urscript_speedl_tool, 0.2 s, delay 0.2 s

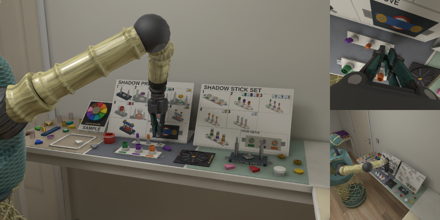R -39 505 1482, -1 100 0, 94 1 -33, 11. Base. Camera 584, 0 27 96, 100 1 0

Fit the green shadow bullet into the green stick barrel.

speedl(in_tool([-0.151, -0.159, -0.009, 0.02, -0.01, 0.00]), a=5)
rq_move(235)
set_base([0.000, 0.000, 0.00])
